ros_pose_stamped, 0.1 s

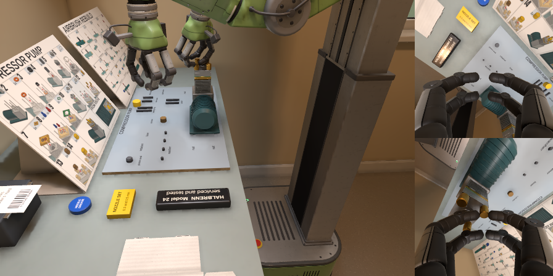R 394 -21 998, 17 -22 -96, 79 61 0, 13, tips 19 -14 131, 18 15 130, -18 10 129, -18 -8 129. L 490 239 1029, 0 0 -100, 65 -76 0, 15, tips 19 15 131, 18 -16 131, -18 -15 130, -18 15 130. Base. Camera 390 846 1278, -4 -83 -55, -100 5 0
right_pose: {position: {x: 0.3936, y: -0.0206, z: 0.9979}, orientation: {x: 0.436, y: 0.889, z: -0.061, w: 0.125}}
right_gripper: {position: 0.0131}
right_thumb: {thumb_x: 0.0190, thumb_y: -0.0143, thumb_z: 0.1311}
right_index: {index_x: 0.0184, index_y: 0.0148, index_z: 0.1303}
right_middle: {middle_x: -0.0184, middle_y: 0.0098, middle_z: 0.1288}
right_ring: {ring_x: -0.0184, ring_y: -0.0084, ring_z: 0.1293}
left_pose: {position: {x: 0.4900, y: 0.2391, z: 1.0287}, orientation: {x: 0.938, y: 0.345, z: 0.000, w: 0.000}}
left_gripper: {position: 0.0149}
left_thumb: {thumb_x: 0.0186, thumb_y: 0.0154, thumb_z: 0.1308}
left_index: {index_x: 0.0184, index_y: -0.0155, index_z: 0.1308}
left_middle: {middle_x: -0.0184, middle_y: -0.0153, middle_z: 0.1304}
left_ring: {ring_x: -0.0184, ring_y: 0.0148, ring_z: 0.1303}
base: {forward: 0.0000, left: 0.0000, turn_left: 0.000}

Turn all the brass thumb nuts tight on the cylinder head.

right_pose: {position: {x: 0.3938, y: -0.0214, z: 1.0089}, orientation: {x: 0.420, y: 0.897, z: -0.059, w: 0.123}}
right_gripper: {position: 0.0198}
right_thumb: {thumb_x: 0.0191, thumb_y: -0.0188, thumb_z: 0.1310}
right_index: {index_x: 0.0184, index_y: 0.0192, index_z: 0.1303}
right_middle: {middle_x: -0.0184, middle_y: 0.0162, middle_z: 0.1294}
right_ring: {ring_x: -0.0184, ring_y: -0.0154, ring_z: 0.1298}
left_pose: {position: {x: 0.4903, y: 0.2384, z: 1.0288}, orientation: {x: 0.939, y: 0.345, z: 0.000, w: 0.000}}
left_thumb: {thumb_x: 0.0186, thumb_y: 0.0152, thumb_z: 0.1307}
left_index: {index_x: 0.0184, index_y: -0.0156, index_z: 0.1310}
left_middle: {middle_x: -0.0184, middle_y: -0.0145, middle_z: 0.1304}
left_ring: {ring_x: -0.0184, ring_y: 0.0151, ring_z: 0.1305}
base: {forward: 0.0000, left: -0.0001, turn_left: 0.000}
